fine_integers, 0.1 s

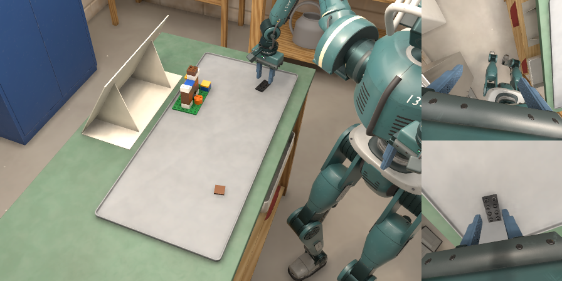R 27 -543 50, 0 1 -100, 33 -95 0, 40. L 296 192 404, 0 0 -100, 0 -100 0, 110. Base. Camera 908 391 1089, -38 -56 -74, -83 56 0
2731,-54309,4961,-30932,-5197,-38,4048,29571,19233,40411,31411,18,11,11000,0,0,0

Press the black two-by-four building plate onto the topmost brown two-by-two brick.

2758,-54448,3661,-30957,-5059,-44,4048,29575,19227,40398,31413,18,11,11000,10,-11,1
